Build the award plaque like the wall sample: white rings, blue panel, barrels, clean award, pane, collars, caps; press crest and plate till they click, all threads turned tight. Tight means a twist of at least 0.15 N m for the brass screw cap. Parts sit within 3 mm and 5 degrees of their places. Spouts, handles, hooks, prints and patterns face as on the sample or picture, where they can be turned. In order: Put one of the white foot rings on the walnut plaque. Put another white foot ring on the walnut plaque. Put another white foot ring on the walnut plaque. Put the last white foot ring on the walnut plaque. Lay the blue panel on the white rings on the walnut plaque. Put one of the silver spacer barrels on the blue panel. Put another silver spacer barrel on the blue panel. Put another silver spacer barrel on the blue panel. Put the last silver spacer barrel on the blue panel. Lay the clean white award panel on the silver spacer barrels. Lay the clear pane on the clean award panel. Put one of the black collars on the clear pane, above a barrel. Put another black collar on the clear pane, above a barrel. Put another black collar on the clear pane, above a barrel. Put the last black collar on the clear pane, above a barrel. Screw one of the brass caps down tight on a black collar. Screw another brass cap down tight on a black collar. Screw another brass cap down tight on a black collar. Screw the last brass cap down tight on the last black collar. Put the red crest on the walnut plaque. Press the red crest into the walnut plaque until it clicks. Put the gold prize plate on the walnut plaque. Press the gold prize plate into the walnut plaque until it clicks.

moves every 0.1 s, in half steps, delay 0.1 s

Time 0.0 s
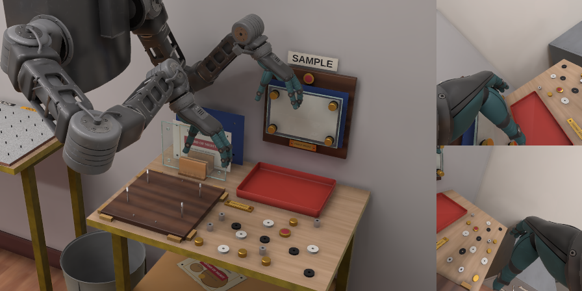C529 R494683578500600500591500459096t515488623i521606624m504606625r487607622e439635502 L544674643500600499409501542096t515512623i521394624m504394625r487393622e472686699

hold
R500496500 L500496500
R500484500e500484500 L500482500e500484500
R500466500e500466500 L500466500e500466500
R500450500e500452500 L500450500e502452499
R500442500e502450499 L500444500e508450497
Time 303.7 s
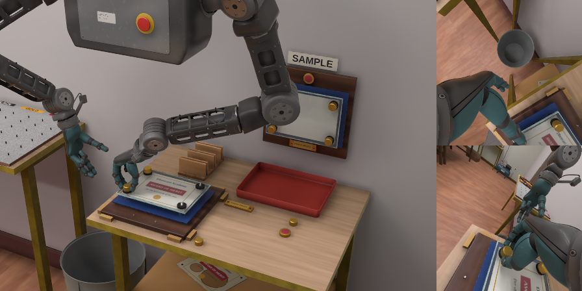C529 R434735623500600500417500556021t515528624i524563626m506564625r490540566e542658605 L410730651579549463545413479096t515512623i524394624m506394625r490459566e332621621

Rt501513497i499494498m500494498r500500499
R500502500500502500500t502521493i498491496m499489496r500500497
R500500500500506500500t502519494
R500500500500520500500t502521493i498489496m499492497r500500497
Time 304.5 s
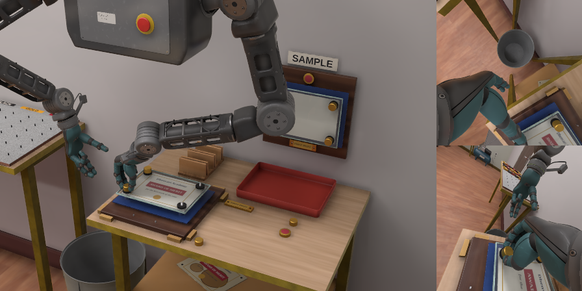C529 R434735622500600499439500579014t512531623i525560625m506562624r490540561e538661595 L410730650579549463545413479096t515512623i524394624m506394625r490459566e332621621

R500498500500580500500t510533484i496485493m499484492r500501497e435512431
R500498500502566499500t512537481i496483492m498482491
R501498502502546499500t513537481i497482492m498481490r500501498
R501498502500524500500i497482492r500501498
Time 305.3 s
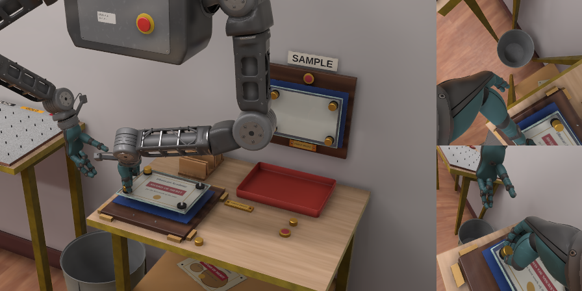C529 R435736623500600500491500600014t511532623i525561625m508561624r490542556e524664579 L410730650579549463544413479096t515512623i524394624m506394625r490459566e332621621

hold
Rt512533484i494482492m497484492
Rt508522491i496488495m501491496
R497498502t502505499i499497499m502499500
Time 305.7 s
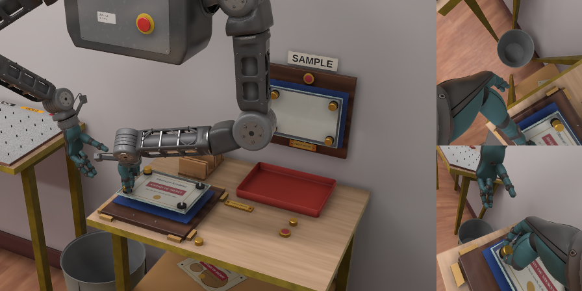C529 R435736622500600500491500600012t513533623i526562625m504558623r490543555e524664578 L410730650579549463544413479096t515512623i524394624m506394625r490459566e332621621

Rt499498500i501500500m502504501
Rt499497500i501503500m501505500
R496498501498494501500t500494500i500506500m501508500r500499501
R497500500500480500500t503494500i499507500m501509501r500499505
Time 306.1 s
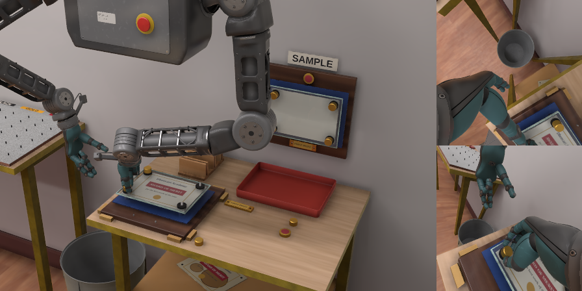C529 R434735623499600500491500600020t511529623i527563625m506563624r490543555e524664579 L410730650579549463545413479096t515512623i524394624m506394625r490459566e332621621

R500500500500462500500t504494500i498504500m500506501r500499506
R503500500500442500500t503498501i498502500m500501501r500500506e554494547
R503500500500428500500t501500501r500499505
R503500500500420500500t500502501r500499504
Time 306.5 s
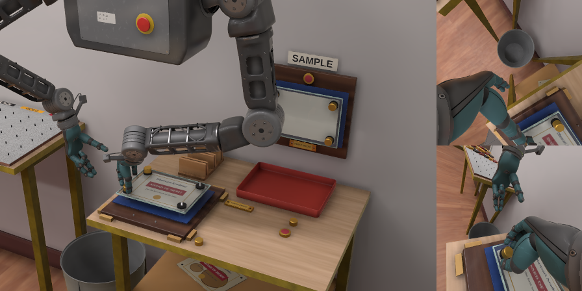C529 R434735623499600500462500593031t515523624i525569625m506569625r490542562e530663583 L410730650579549463545413479096t515512623i524394624m506394625r490459566e332621621

R502500499498424501500t500508500i499493500m500493500r500499503e553480586
R501500502498438501500t500503500i499500500m500499500
R500500503500456500500t501514497i499494499m500494498r500500499
R499500498498476501500t500504500i500496500m500495500r500500501
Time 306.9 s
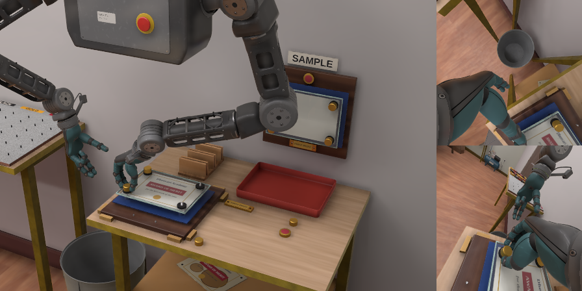C529 R435735623500600500424500565023t515528624i524566625m506566625r490540566e540660599 L410730651579549463544413479096t515512623i524394624m506394625r490459566e332621621

Rt500498501i500497501m500496501r500500501
R498498501498500501500t501506499i499499500m500499500
R500500500500502500500t503524491i498492497m500493496r500500497
Rt505538482i498484494m499486492
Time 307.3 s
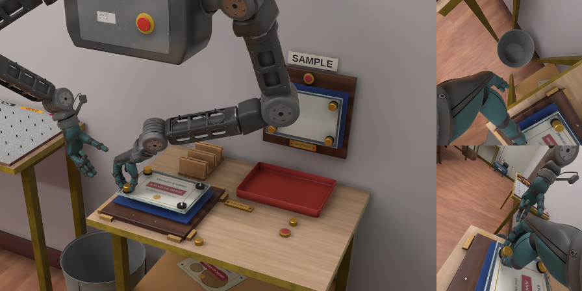C529 R435735623499600499420500560018t515530625i523564625m506562625r490540566e541659603 L410730650579549463545413479096t515512623i524394624m506394625r490459566e332621621

R498500501500506500500t505539479i498481492m499484491r500500497
R498498501500516500500t505539480i497480492m499481491r500500497
R498498501500526500500t506539480
R498498501500530500500r500500497
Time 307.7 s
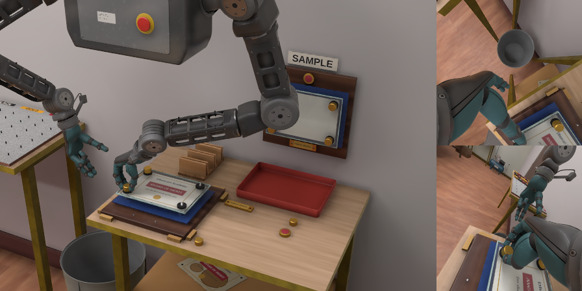C529 R435736622499600500424499565014t513533624i524562624m505562624r490540562e541659600 L410730650579549463545413479096t515512623i524394624m506394625r490459566e332621621

R500498503499530498500t508539479r500501497
R500498503499530498500e481510469
R500498503499528498500t511539480i497483493r500501497
R501496502500518497500
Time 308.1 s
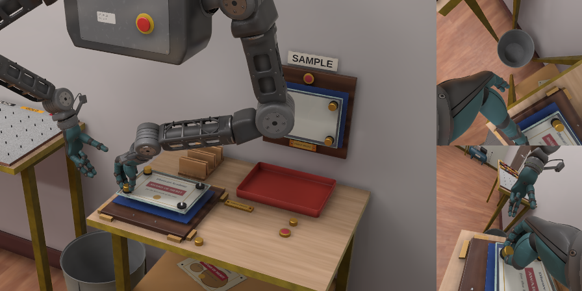C529 R434736622499600500439499579014t509533623i524561624m505562625r490541558e538661592 L410730650579549463545413479096t515512623i524394624m506394625r490459566e332621621

Rt513537481i497484494r500501498
hold
Rt514536482r500501499
Rt514535483i497484494m500481490
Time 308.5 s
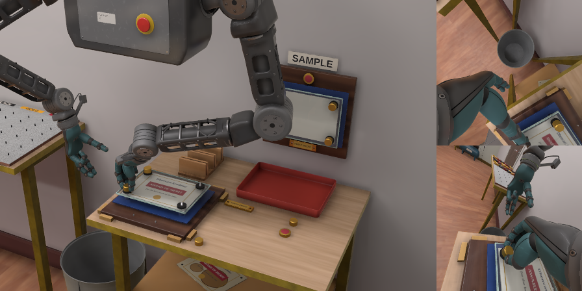C529 R434736622499600500443499582014t510533623i523562624m506563625r490542556e536662590 L410730650579549463545413479096t515512623i524394624m506394625r490459566e332621621

R500498503
Rt513535483i498484494
R496496498498506501500t511535483i498484494
R495496496498514501500
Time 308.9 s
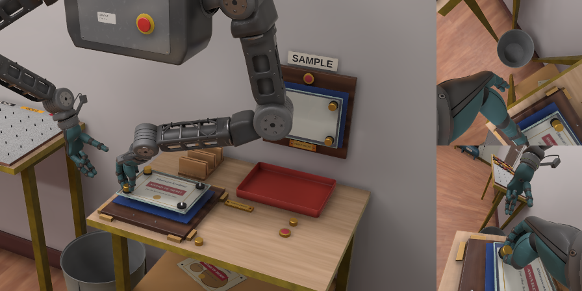C529 R435736623500600500443500582015t513533624i524562625m509562625r490543556e536662590 L410730650579549463544413479096t515512623i524394624m506394625r490459566e332621621

R495496496498520501500t511534484i497485495m496482491
R495496496500522500500t512533485i497486495
R496498498500524500500
R496498498499524498500t514532486e481504485
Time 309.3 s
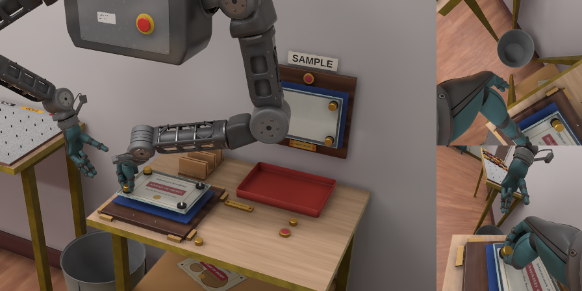C529 R435736623499600500454499589015t511533624i524561625m508563625r490543556e534662586 L410730650579549463545413479096t515512623i524394624m506394625r490459566e332621621

R496496498497524500500t514531486m498484492
R495496496498524501500
R495496496498518501500t514530486m498487493
R493498498500510500500i497486495
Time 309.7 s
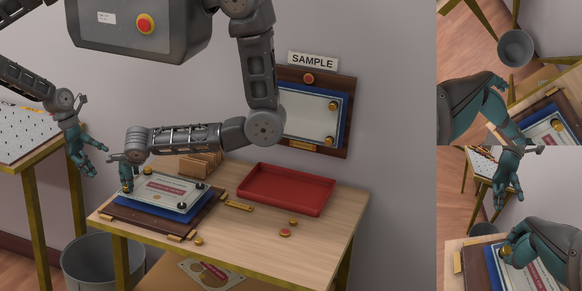C529 R435736623499600500469500595013t512533624i524562625m507560624r490543556e531663583 L410730650579549463544413479096t515512623i524394624m506394625r490459566e332621621

Rt515530486
Rt515531486i496485494
Rt516532485i496484494
R494496499
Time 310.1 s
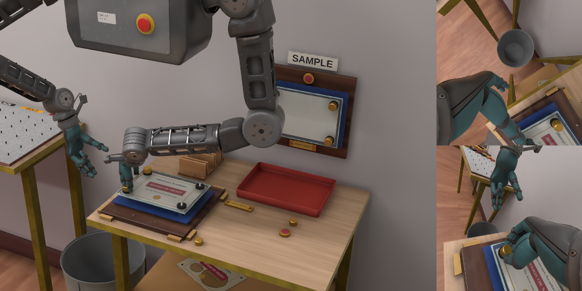C529 R435736623500600500471499596013t512533624i524562625m505559624r490543556e530663582 L410730650579549463544413479096t515512623i524394624m506394625r490459566e332621621

hold
hold
Rt509519493i498490497m500493497
R496496501t501502500i500499500m500499500
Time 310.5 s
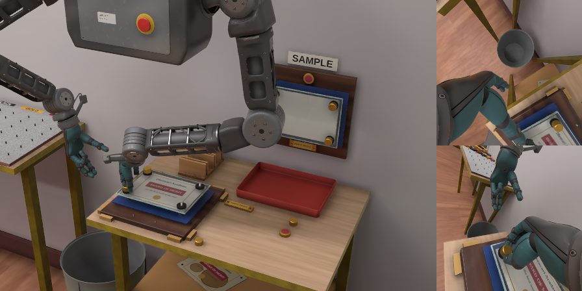C529 R435736623500600500471499596013t512533624i524563625m505559624r490543556e530663582 L410730650579549463544413479096t515512623i524394624m506394625r490459566e332621621

Rt500498500i500502500m500502500
R494498499498498501500t500497500i500504500m500505501
R494498499498484501500t502493500i500507500m500509501r500499502
R497500500499466498500t503494500i500505500m501508501r500499505
R501502502500444500500t504495500i500502500r500499506e544490554
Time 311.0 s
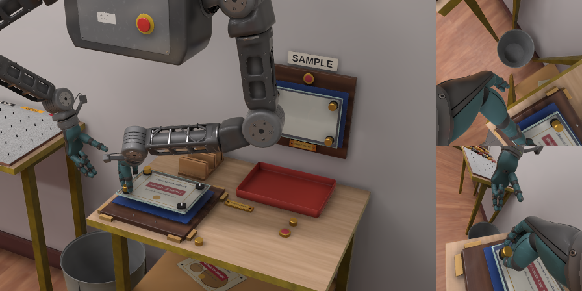C529 R434735622499600500467500595023t511527624i524567625m505564624r490543556e530663583 L410730650579549463545413479096t515512623i524394624m506394625r490459566e332621621

R503502500500428500500t502506500i500493500m501496501r500498508
R504500502500432500500t501509500i500489500m500490500
R503500500500448500500t501506499i499498499m500498499
R499500498498472501500t502517495i498494498m500495497r500500499
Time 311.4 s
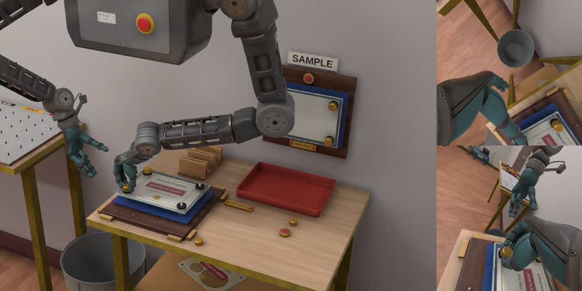C529 R434735623500600500431500573020t515528624i524563626m506563626r490540565e539661595 L410730651579549463544413479096t515512623i524394624m506394625r490459566e332621621

Rt503531487i497486494m499489494r500500497
Rt504538481i497480492m499483492
R498498501500502500500m499485492r500500497
Rt505538481i498479492m500484492r500500497
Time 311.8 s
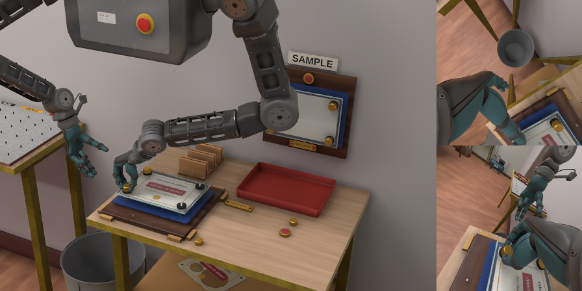C529 R435736622499600499423500564015t515532623i523563625m505560623r490540563e541660599 L410730650579549463545413479096t515512623i524394624m506394625r490459566e332621621

R498496501500504500500i498479492
R498496501500512500500r500501497e493504490
R497496500500522500500t504537481
R496498501500530500500
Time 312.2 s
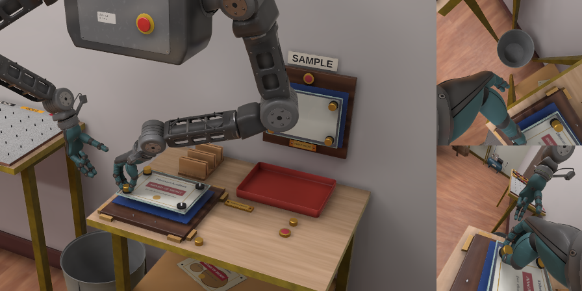C529 R435736622499600500425500566014t515533623i525562625m506560624r490540560e540660598 L410730650579549463544413479096t515512623i524394624m506394625r490459566e332621621

R498498501500532500500i496481492r500501498
R498498501500530500500
R500498503499528498500t508537481i495483493r500501498
R500498503499520498500t509536482i495485494r500501499
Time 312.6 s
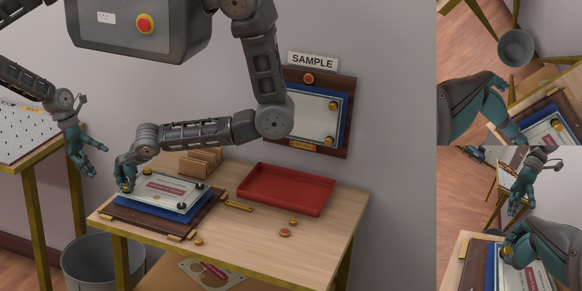C529 R434736622499600500440499580013t511533623i526560624m506561624r490542557e537662590 L410730650579549463545413479096t515512623i524394624m506394625r490459566e332621621

hold
Rt512536483m499484493
hold
hold
Rt511535483m498485493
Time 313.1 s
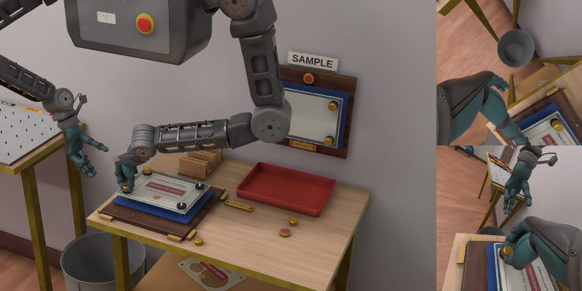C529 R434736622499600500447500585013t511532623i525561624m507561624r490543556e535662587 L410730650579549463545413479096t515512623i524394624m506394625r490459566e332621621

Rt512534484i496485494
R498498501500504500500m499486494
R498496501500512500500m501488494e492502496
R497496500499518498500
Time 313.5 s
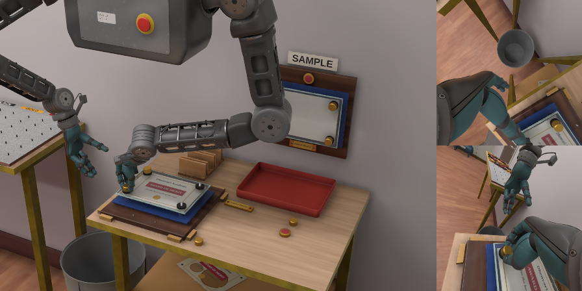C529 R435736623499600500448499586013t512532624i523562625m505559623r490543556e535662587 L410730650579549463544413479096t515512623i524394624m506394625r490459566e332621621

R497498500497522500500
R496496498498524501500
R496496498500524500500
R496498498500524500500
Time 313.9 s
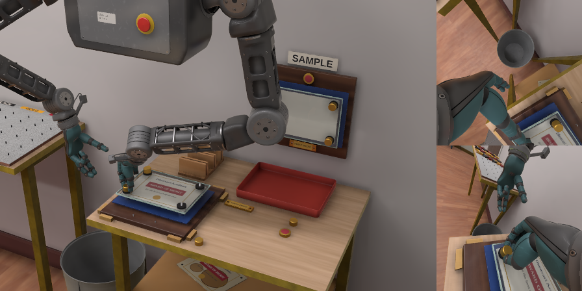C529 R435736623499600500461500592013t512532624i523562625m507560623r490543556e532663585 L410730650579549463545413479096t515512623i524394624m506394625r490459566e332621621

R496498498500524500500t512535483m498487493
R497496500498522501500
hold
R496496501t515535482i497481492m500488494
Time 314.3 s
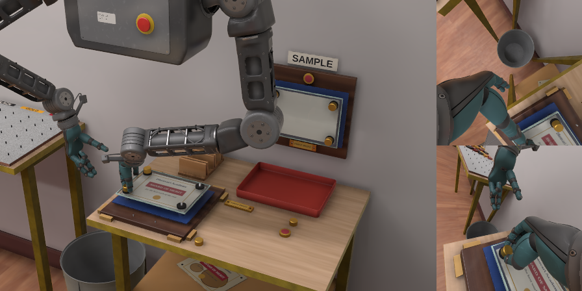C529 R435736622499600500475500597012t511534623i523562625m505558623r490543556e529663580 L410730650579549463545413479096t515512623i524394624m506394625r490459566e332621621

hold
Rm501490495
hold
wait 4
Rt515534483
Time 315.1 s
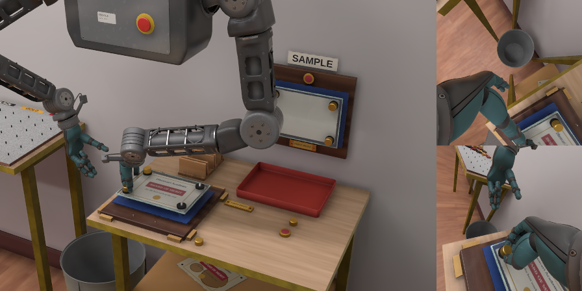C529 R435736622499600500476500597012t512534623i523563625m506558622r490543556e528663580 L410730650579549463544413479096t515512623i524394624m506394625r490459566e332621621

hold
hold
hold
hold
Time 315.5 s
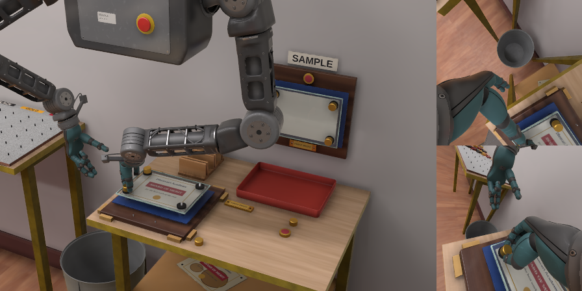C529 R435736622499600500476500597012t513533623i523563625m506557622r490543556e528663580 L410730650579549463544413479096t515512623i524394624m506394625r490459566e332621621

Rt511525490i498486495m500493497
R493496500t503508498i499496499m500498499
Rt500499500i500501500m500501500
Rt500497500i499504500m500503500
Rt501495500i500506500m500506500
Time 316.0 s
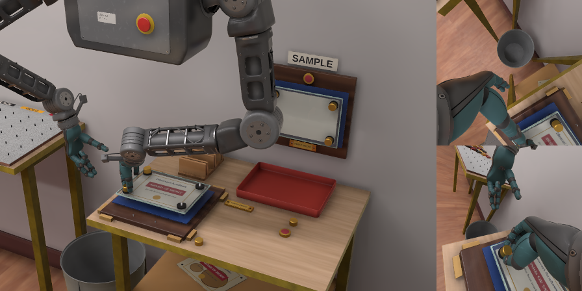C529 R435736623499600500476500597016t511531624i524564625m506559623r490543556e528663580 L410730650579549463544413479096t515512623i524394624m506394625r490459566e332621621

Rt503492500i500508500m500510501r500498505
Rt504493500i500503500m500511502r500497506
Rt503496500m500506502r500498506
Rt501500500m500501501r500500505
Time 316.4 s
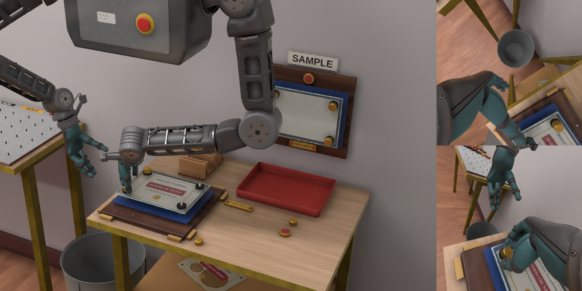C529 R434735623499600500476500597033t515523624i524571625m506570624r490540561e528663580 L410730650579549463545413479096t515512623i524394624m506394625r490459566e332621621

Rr500500504
R502500499
hold
R503498500
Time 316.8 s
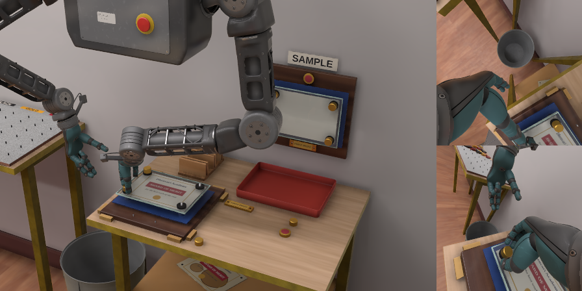C529 R434735622499600499476500597032t515523624i523570625m506570625r490540566e528663580 L410730650579549463545413479096t515512623i524394624m506394625r490459566e332621621

R503490500
R503478500m500501500
R502468499e508498501
R512466496499502498500e516496498
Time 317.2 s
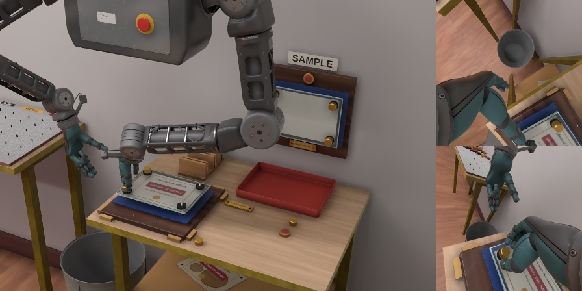C529 R435732622499600499476500597032t515523624i523570625m506570625r490540566e529663580 L410730650579549463545413479096t515512623i524394624m506394625r490459566e332621621

R547474492500504500500e544490489
R583486487500508500500e571480478
R607498481502508499500e588470473
R611500481502508499500e589460472
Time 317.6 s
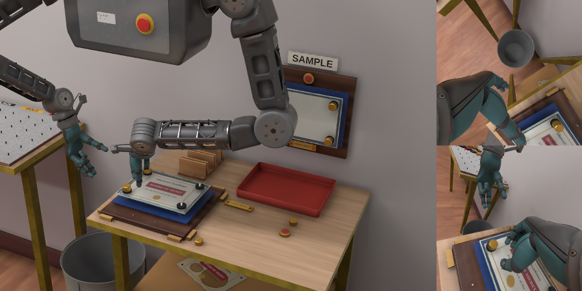C529 R446728620499600499480501598032t515523624i523570625m506571625r490540566e537661578 L410730650579549463544413479096t515512623i524394624m506394625r490459566e332621621

R611502481500508500500e588454470
R613500479500510500500e585450470
R614500481500510500500e581446471
R611500481500508500500e577440472
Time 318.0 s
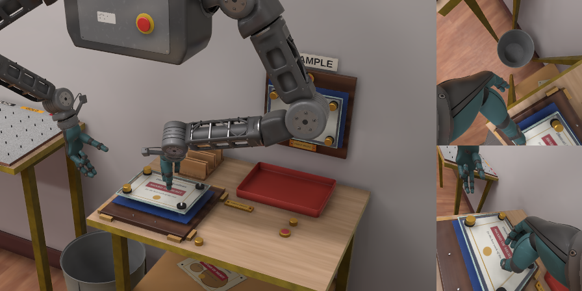C529 R468728617499600500486500599032t515523624i523570625m506571625r490540566e555652572 L410730650579549463544413479096t515512623i524394624m506394625r490459566e332621621

R611500481499508498500e572434473
R611500481500508500500e565430473
R613502479500508500500e561428474
R613502479500508500500e556426475
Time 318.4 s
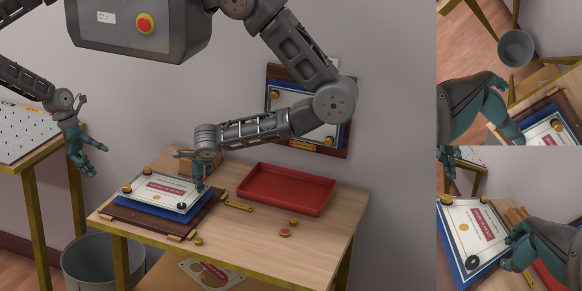C529 R490728613499600499491500600032t515523624i523570625m506571625r490540566e570639566 L410730650579549463545413479096t515512623i524394624m506394625r490459566e332621621

R611502478500508500500e547426476
R611502481500510500500e541426478
R611508481500510500500e534432482
R609514482502508499500
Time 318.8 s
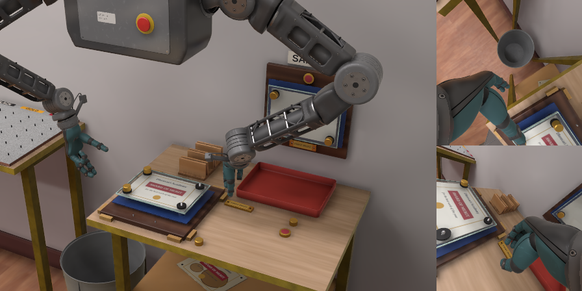C529 R513729609499600499497501600032t515523624i523570625m506571625r490540566e580624562 L410730650579549463545413479096t515512623i524394624m506394625r490459566e332621621

R607524479499508498500
R605534480499508498500
R604540481500510500500
R604542481500508500500
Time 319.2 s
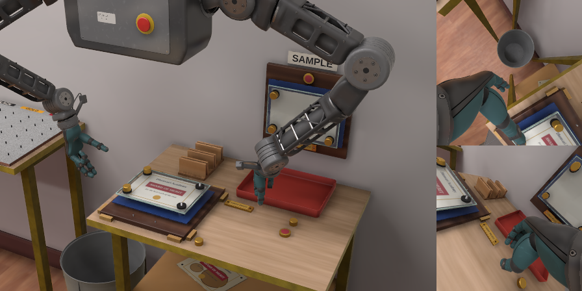C529 R534734606499600499503501600032t515523624i523570625m506571625r490540566e584614559 L410730650579549463545413479096t515512623i524394624m506394625r490459566e332621621

R601542481500508500500
R593538484500508500500
R570528487
R546518490500504500500
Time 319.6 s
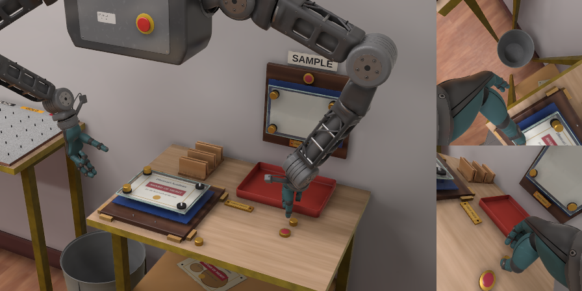C529 R554742602499600500509501600032t515523624i523570625m506571625r490540566e585612558 L410730650579549463545413479096t515512623i524394624m506394625r490459566e332621621

R522510496
hold
hold
hold
hold
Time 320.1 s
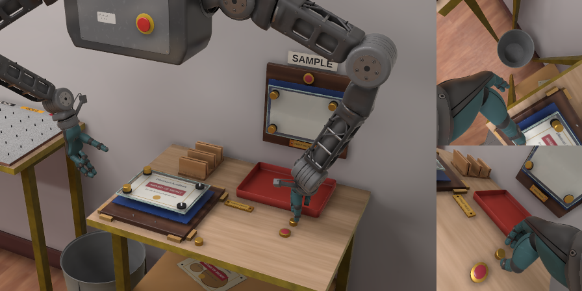C529 R558744601499600500510500600032t515523624i523570625m506571625r490540566e585612558 L410730650579549463545413479096t515512623i524394624m506394625r490459566e332621621

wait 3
R497510502
R492522503500500497500
R491530504
R494530502t500503500i500496500m500496500e493528513
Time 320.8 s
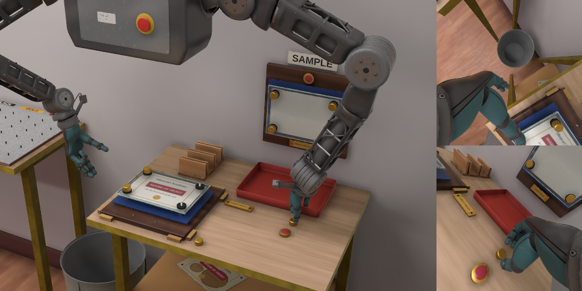C529 R557746602499600500510500600032t515523624i523570625m506571625r490540566e584614559 L410730650579549463545413479096t515512623i524394624m506394625r490459566e332621621

R498524501
R501516502t500503500i500496500m500496500
R499508498t500503500i500496500m500496500
Ri500496500m500496500
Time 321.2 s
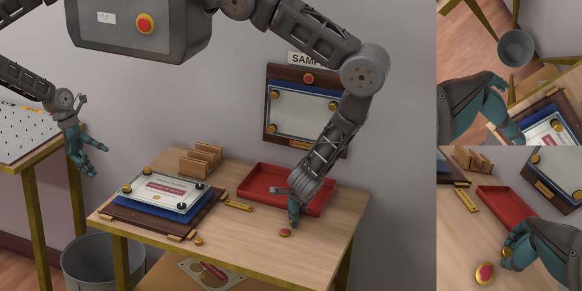C529 R556751602500600500510500600025t515526624i523566625m506567625r490540566e583619561 L410730650579549463545413479096t515512623i524394624m506394625r490459566e332621621

Rt500503500i500496500m500495500
Rt500504500i500496500m500495500
R500504500i500496500m500495500
Rt500499500i500495500m501500500
